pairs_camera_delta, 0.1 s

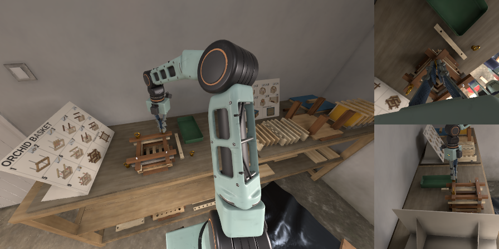R -137 23 695, 0 77 64, 96 18 -22, 5. Base. Camera 630, 0 -77 -64

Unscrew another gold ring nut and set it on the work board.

position x=-1 y=-1 z=-1 rotation rx=+0.0 ry=-20.3 rz=-17.0 grip=+36 | base forward=+0 left=+0 turn_left=+0.0
